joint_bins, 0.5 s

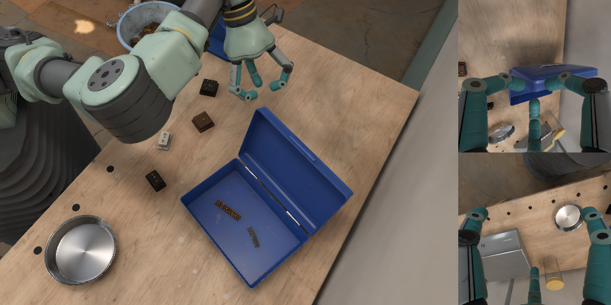R joints 119 5 -73 86 -114 140 127, 381 43 328, 0 0 -100, 0 100 0, 142, tips 0 -82 147, 71 41 147, -71 41 147. L joints 121 32 64 110 43 129 -125, 177 662 237, 43 23 -87, 33 86 39, 32, tips 0 24 132, 20 -12 133, -21 -12 132. Torso joints 329. Camera 588 504 824, -44 10 -89, 20 98 1

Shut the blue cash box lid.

128 128 128 128 128 128 128 255 128 128 128 128 128 128 128 128 128 108 133 129 130 120 159 107 137 128 145 139 143 119 139 112 119 139 128
